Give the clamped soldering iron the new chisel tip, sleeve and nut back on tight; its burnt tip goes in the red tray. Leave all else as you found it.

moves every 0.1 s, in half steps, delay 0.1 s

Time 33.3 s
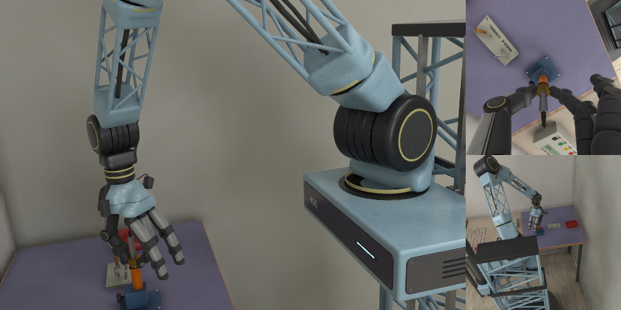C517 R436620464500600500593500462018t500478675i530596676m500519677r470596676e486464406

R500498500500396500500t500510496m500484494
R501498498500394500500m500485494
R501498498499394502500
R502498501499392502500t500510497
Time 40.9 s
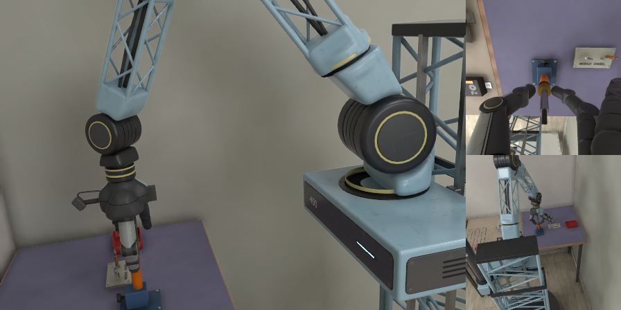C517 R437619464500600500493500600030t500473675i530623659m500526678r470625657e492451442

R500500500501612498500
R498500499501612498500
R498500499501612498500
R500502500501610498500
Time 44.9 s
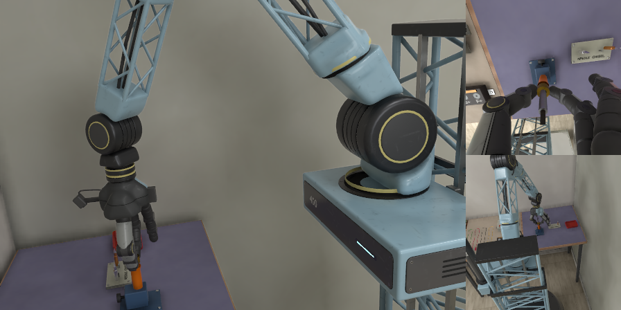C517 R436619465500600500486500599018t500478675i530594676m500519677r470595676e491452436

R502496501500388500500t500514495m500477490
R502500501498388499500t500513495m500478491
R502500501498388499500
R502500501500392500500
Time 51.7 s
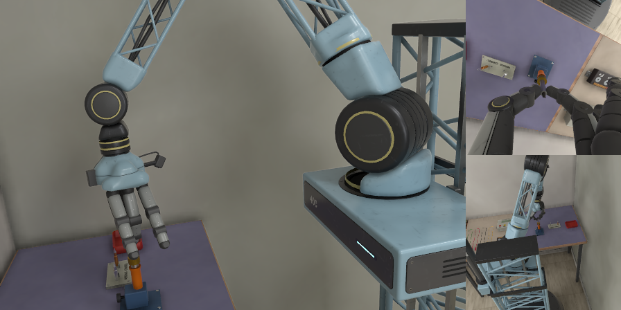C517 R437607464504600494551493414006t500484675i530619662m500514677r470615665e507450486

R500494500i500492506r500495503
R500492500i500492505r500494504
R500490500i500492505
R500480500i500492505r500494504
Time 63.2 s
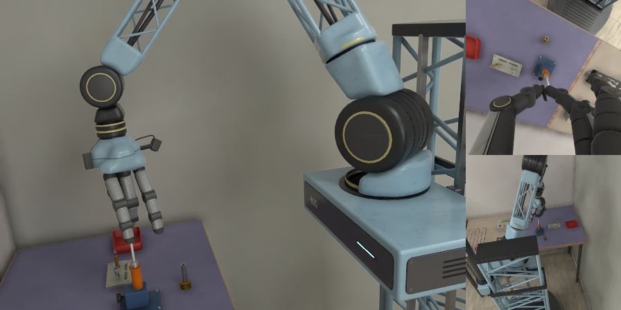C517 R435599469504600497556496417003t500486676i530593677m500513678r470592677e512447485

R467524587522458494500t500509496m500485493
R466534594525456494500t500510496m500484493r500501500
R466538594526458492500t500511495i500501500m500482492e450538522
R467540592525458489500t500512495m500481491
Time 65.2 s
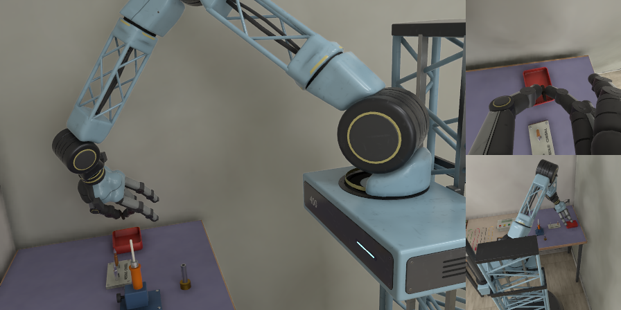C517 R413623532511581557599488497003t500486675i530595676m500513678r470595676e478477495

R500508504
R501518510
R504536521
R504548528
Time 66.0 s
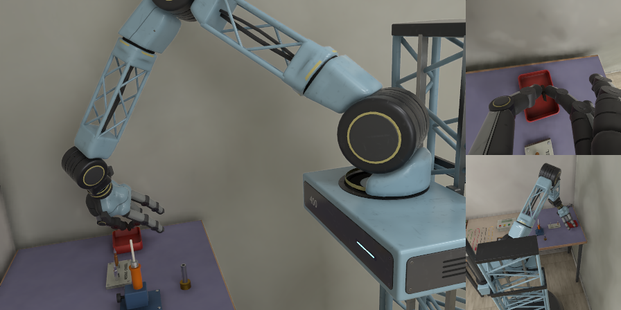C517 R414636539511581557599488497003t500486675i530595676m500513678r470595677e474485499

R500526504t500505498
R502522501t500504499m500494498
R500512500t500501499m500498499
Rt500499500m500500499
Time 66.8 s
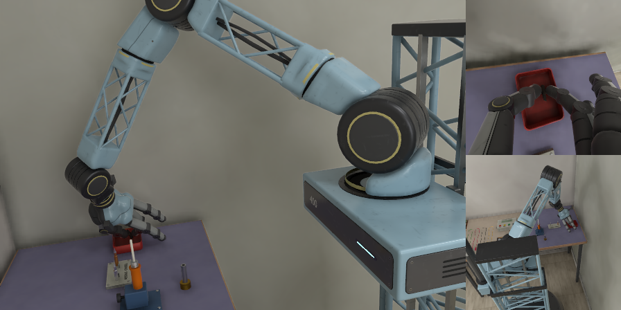C517 R414642540511581557599488497007t500484676i530595676m500515678r470595677e471490501

Rt500497500
Ri500507496r500507496
Ri500517491r500517491
Rt500499500i500518489r500518489
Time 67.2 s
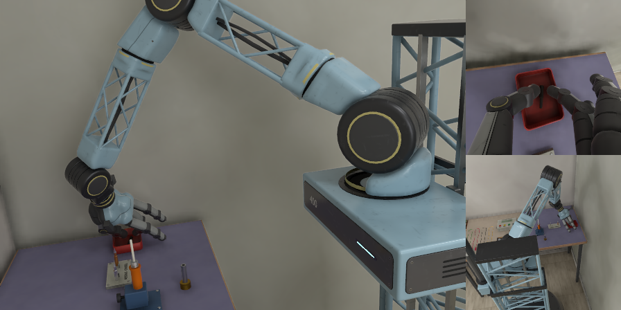C517 R414642540511581557599488497012t500481676i530598675m500517678r470598675e471490501

Ri500516489r500516489
hold
Ri500508494r500508494
hold
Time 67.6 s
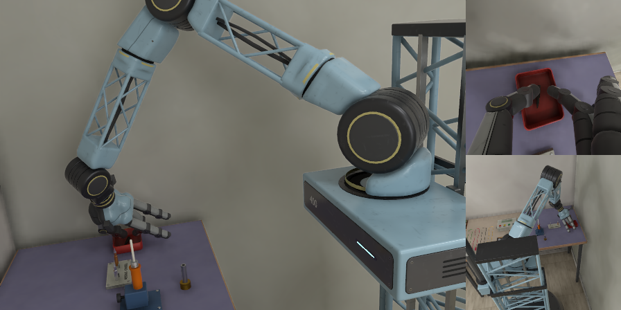C517 R414642540511581557599488497013t500481676i530612667m500517678r470612667e471490501

Ri500507494r500508494
Ri500505496r500505496
R500500500501502503500i500505496r500505496
R500496500499502502500i500508493r500505496
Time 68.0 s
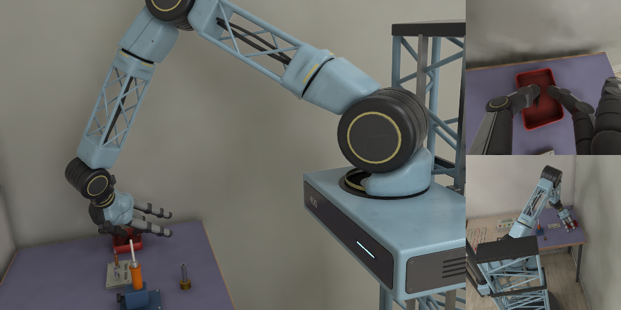C517 R414642540511581557599488497013t500481676i530618663m500517678r470620662e471490501

R501486498495500501500i500505496r500504496
R499468497489502503500i500504497r500503497
R500448496484504504500
R500434488476504505500t500497500m500503500
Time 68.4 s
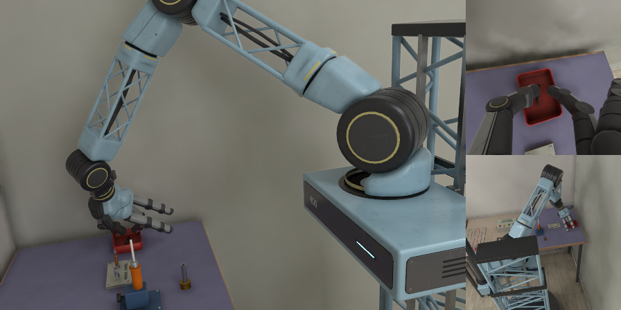C517 R414638539510584553599490496013t500481676i530624657m500517678r470624658e474487502

R499426474469506505500t500495500m500504500e572452540
R499430455465508505500t500496500
R497446433463508504500
R496466416463508504500
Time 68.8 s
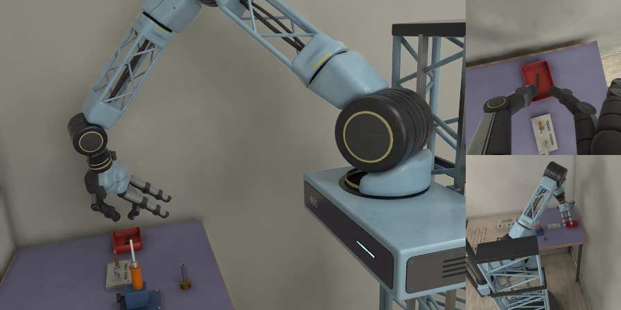C517 R414624532509594534600493493020t500477676i530624658m500521678r470624657e487477508

R496482409463510504500
R497498415463510504500
R497512426468508502500
R498518445476506502500
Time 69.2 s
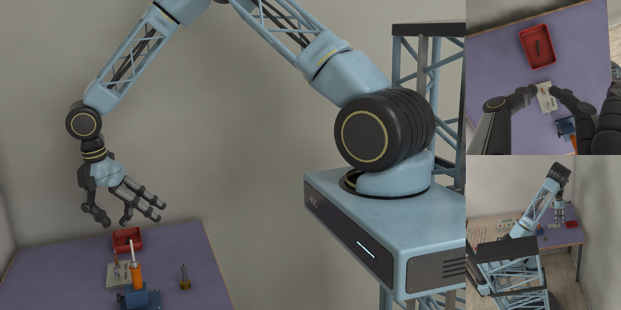C517 R413621514508599510599494488021t500476676i530624658m500521678r470624657e494475513

R497516461483504501500
R499512478488502500500
R501506491
hold
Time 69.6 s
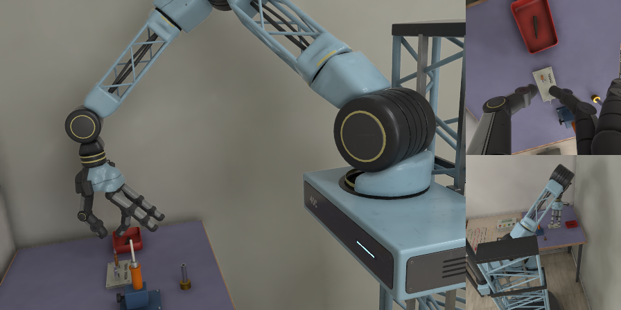C517 R412624507507600499599493487021t500476676i530624658m500521678r470624657e494479518

hold
hold
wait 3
R500510500
R500520500
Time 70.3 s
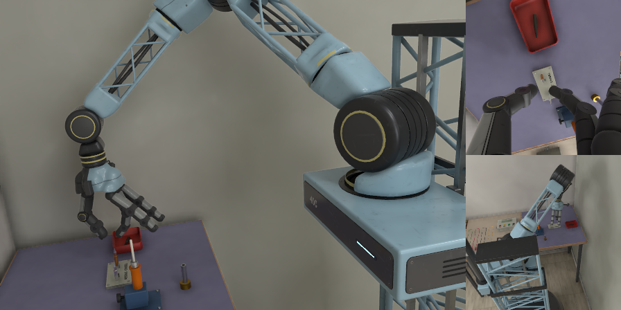C517 R412624507507600499599493487021t500476676i530624658m500521678r470624657e494479518

R503538499
R503552499e483530513
R502560501
R500558500
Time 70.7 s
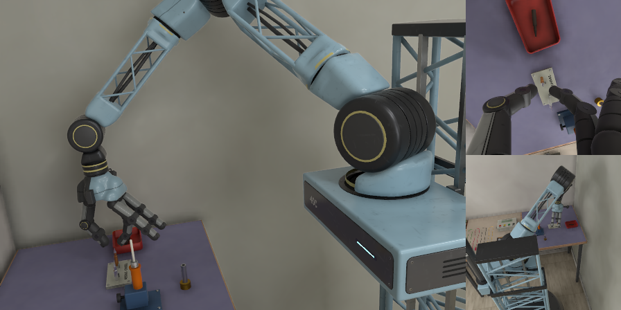C517 R413631507507600499599493487021t500476676i530624658m500521678r470624657e491483520

R500542500
R501528498
hold
R500504500
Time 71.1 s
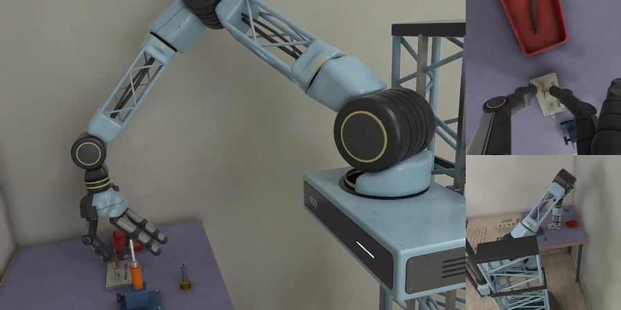C517 R413641507507600499599493487021t500476676i530624658m500521678r470624657e488489521

hold
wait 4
R502500501t500503500m500495500
R502500501500502500500t500505500m500494500
Rm500494500
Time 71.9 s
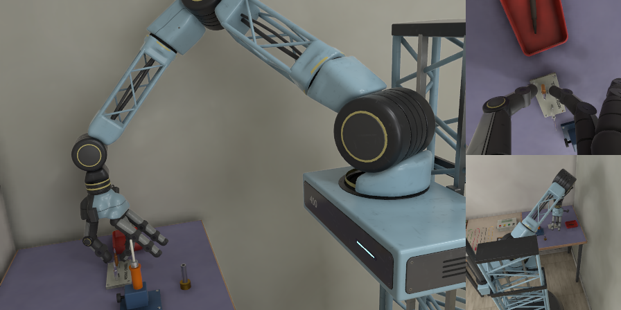C517 R413641507507600499599493487020t500477676i530624658m500521678r470624657e487489521

Rt500505500m500494499
Rt500505500m500494499
Rt500505500m500494500
Rt500505500m500495500
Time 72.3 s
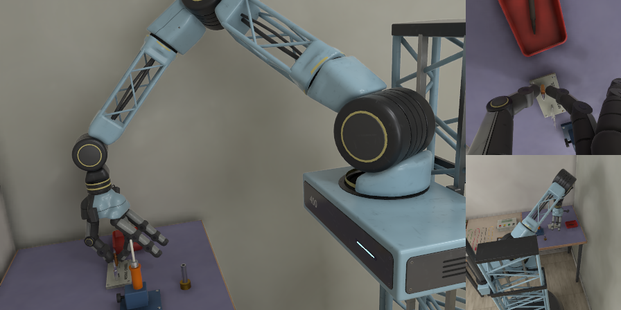C517 R413641507507600499599493486007t500482676i530624658m500513678r470624657e487489521

R500498500t500503498i500500499m500494497r500499501
R500490500t500507496i500497503m500487493r500493506
R500480500500498500500t500511494i500493506m500481490
R500464500500496500500i500492506m500483492r500492506
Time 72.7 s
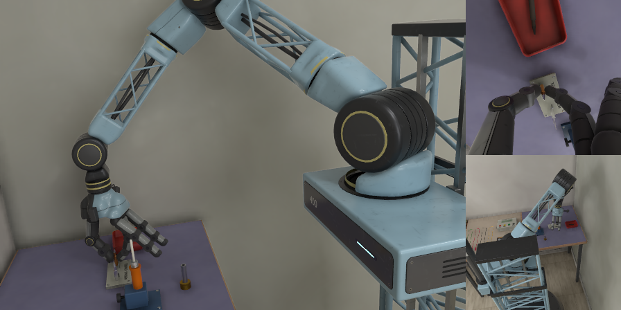C517 R413641507507600499599493486004t500484676i530621660m500511678r470623658e488489521

R500448500500496500500t500511495i500491507m500483492r500492506
R502426497500494500500t500509497i500492506m500486494r500492506
R506412490500494500500t500505499i500492505m500491497r500492505
R515408474500492500500i500496503m500492497r500492505
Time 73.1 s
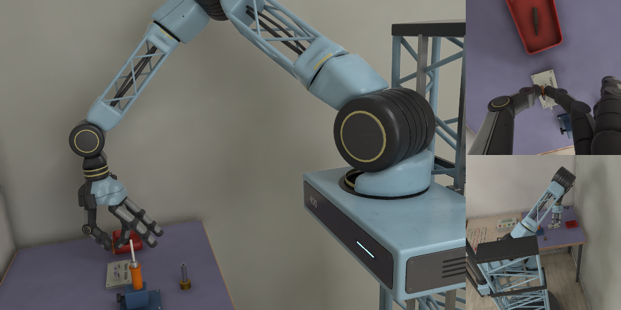C517 R413630507507600499599493489002t500485675i530612667m500511677r470613666e492483520

R525414457500492500500t500506498m500490496r500492505
R532422442500490500500t500508497i500497502m500488495r500492505
R538430432498492499500t500509496i500499500m500486493r500492505
R540434428499492497500t500510496m500484493r500494503
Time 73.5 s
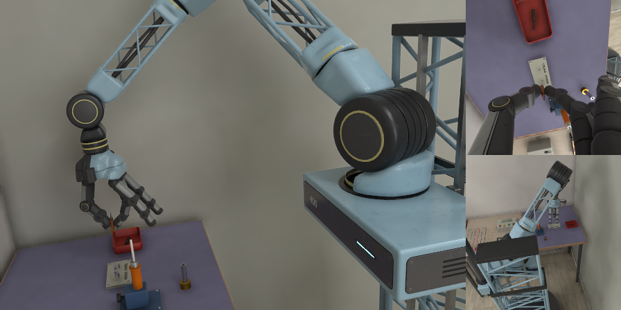C517 R417612499506600500600494495003t500484676i530608670m500511678r470603672e501469514

R541436427499492497500t500511496m500482492
R542440425498490499500
R544446421498490499500t500511495r500498501
R545466420498492499500r500497501
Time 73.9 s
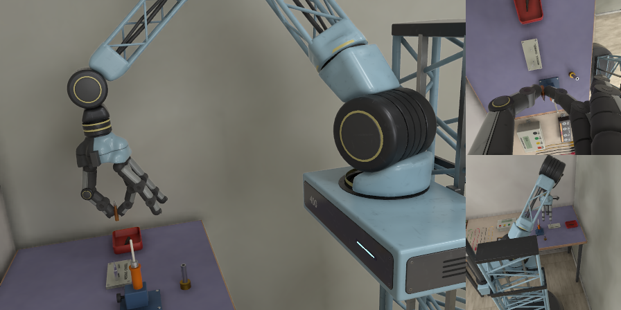C517 R426599484506600500600494501002t500485675i530602674m500511677r470597675e509458504

R544488417499492497500
R539510430499494497500e501490479
R528522449498496499500t500509497m500484493
R515528474t500508497m500486494
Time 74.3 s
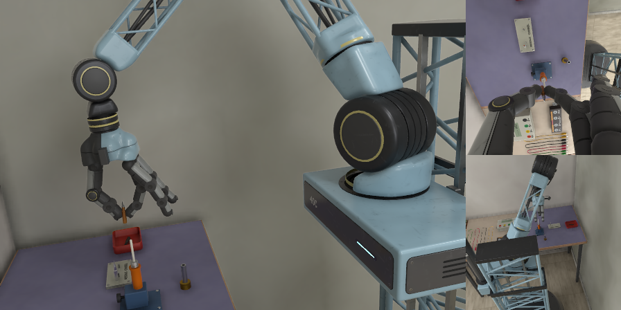C517 R435595468507600501600493507002t500485675i530602674m500511678r470594676e513451496

R506524490t500504499m500491497r500499500
R501514498m500492497r500500499
R500504500500500500500r500501500
hold
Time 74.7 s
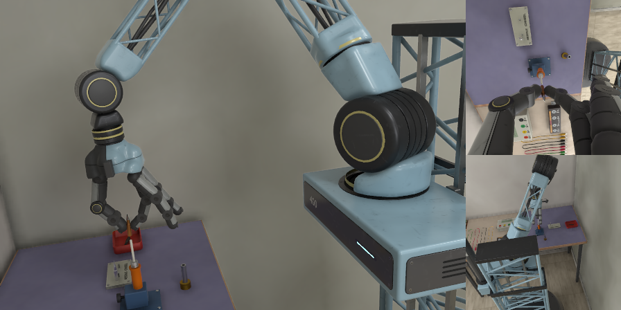C517 R437600464507600500599493507003t500485676i530602674m500511678r470593676e511453497

R500500500
hold
hold
hold
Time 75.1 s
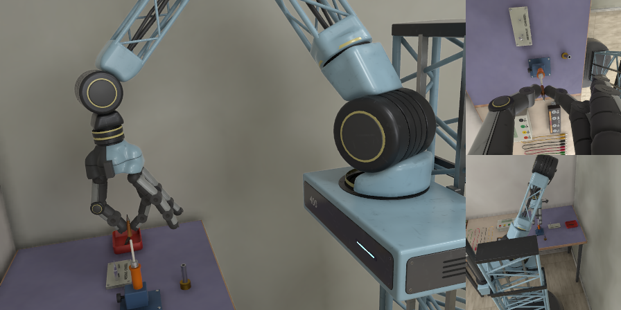C517 R437600464507600500599493507003t500484676i530602674m500511678r470595676e511453497

hold
R499502502
R500506504
R500508504
R501506503
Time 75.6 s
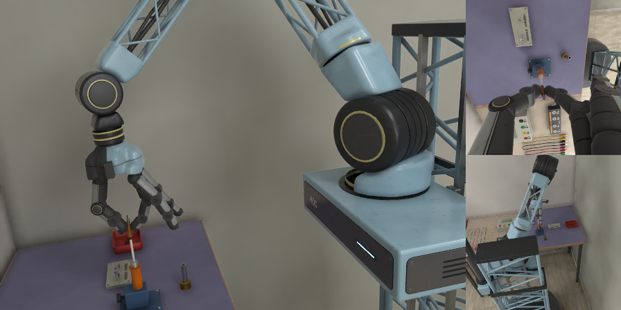C517 R437601465507600500599493507003t500484676i530602674m500511678r470595676e510453497

R500506500
R501506498
R501508498
R500508500
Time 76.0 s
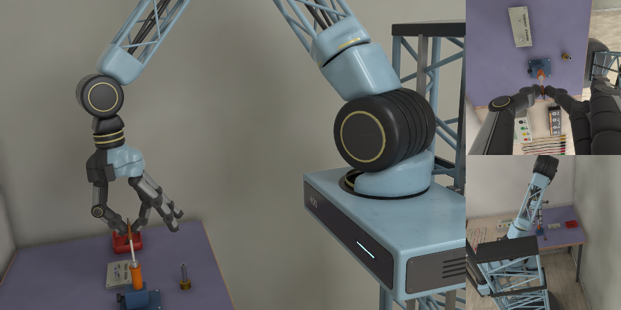C517 R437602465507600500599493507003t500484676i530602674m500511678r470595676e510454497

R500508500
R500510500
R500510500
R499510502
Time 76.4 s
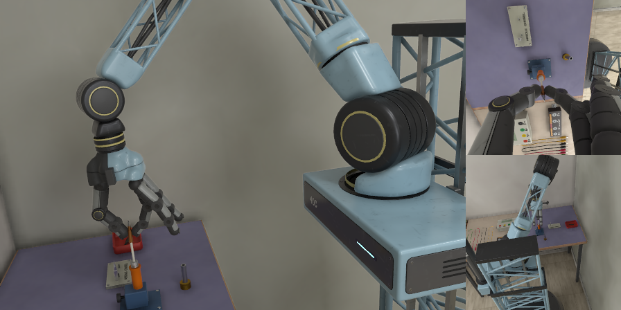C517 R437604465507600500599493507003t500484676i530602674m500511678r470595676e508455498

R499510502
R500510500
R500510500
R500510500
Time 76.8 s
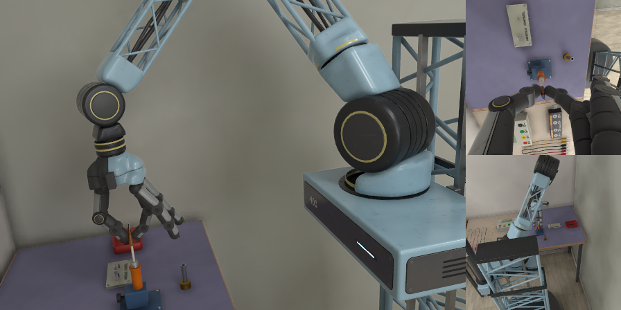C517 R437606465507600500599493508003t500484676i530602674m500511678r470595676e507456498

R500512500
R500512500
R499512502
R499510502
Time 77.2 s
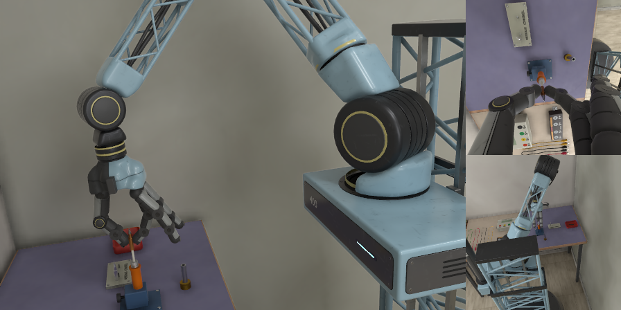C517 R436609465507600500599493507003t500485676i530602674m500511678r470595676e505457498

R500498500t500505498i500507496m500490496
Rt500506498m500489496
Ri500506496
hold
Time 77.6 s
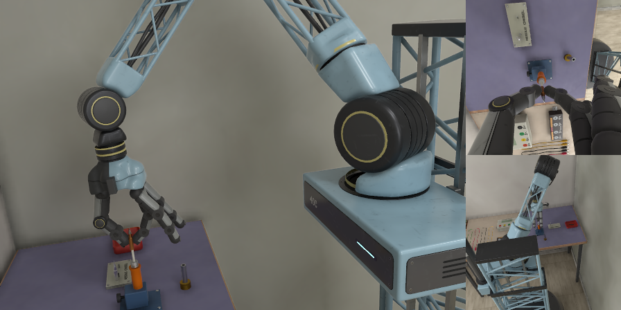C517 R437609465507600500599493507002t500485676i530605672m500511678r470595676e505457498

R500500500
hold
Rt500505498i500503498m500492496
Rt500502499i500502499m500497499
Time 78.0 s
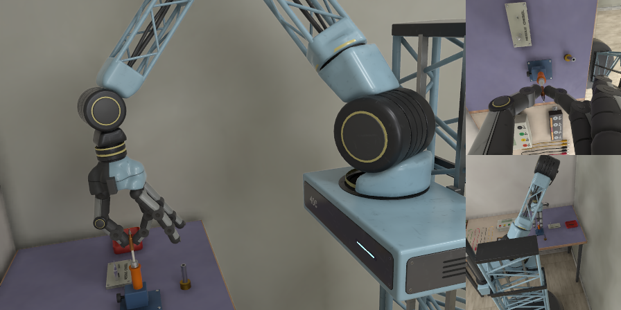C517 R437609465507600500599493507002t500485676i530604673m500511678r470595676e505457498

R500498500t500499500i500501500m500501500
hold
Rt500499500m500501500
Rt500499500i500499500
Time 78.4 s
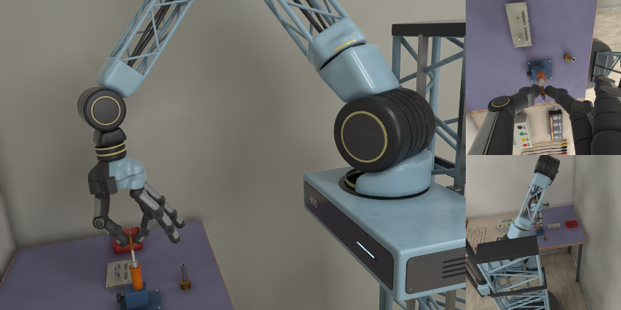C517 R437609465507600500599493507006t500483676i530604673m500512678r470595676e505457498

R500498500t500497500i500502499m500503500r500504498
R500490500500502500500t500494500i500507495m500507500r500511494
R500476500t500493500i500514490m500508500r500517490
R502452501500504500500t500495500i500513490r500516490
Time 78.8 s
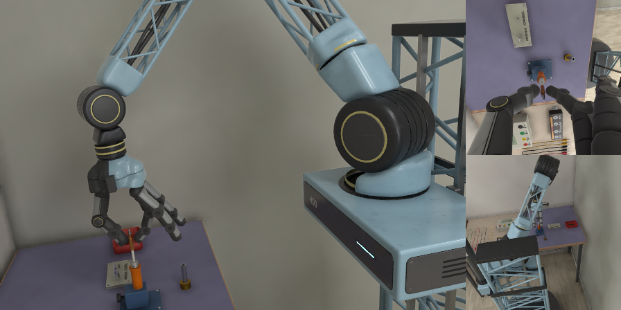C517 R436607465507600500600493507013t500480676i530608671m500517678r470601673e506456498

R505434503500508500500t500501500i500512491m500501500r500516489
R529442517500510500500t500498500m500502500r500513491
R558468536500512500500m500503500r500510492
R574514548500512500500i500505496
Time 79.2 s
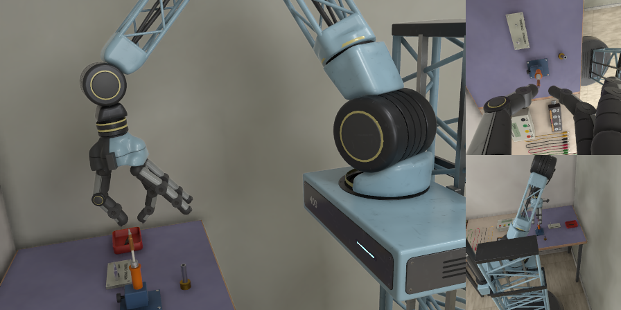C517 R440596467507600500600493501020t500477676i530617664m500520678r470621661e515450495

R574550548498512499500i500505496r500503497
R563580539499512497500i500505496
R554588534501512498500i500505495
R543586525500510500500
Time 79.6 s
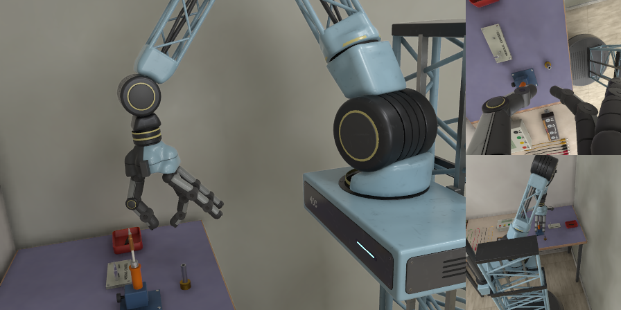C517 R454607476507600499599493492024t500475676i530622660m500523678r470624657e521448497

R531576518500508500500
R518556513
R507536504503504499500
R502516501
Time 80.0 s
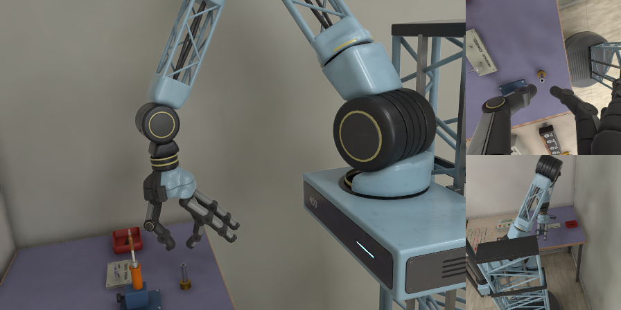C517 R460621480507600498599493488025t500475676i530625657m500523678r470625657e514454502

hold
R500500500500500500500
hold
hold
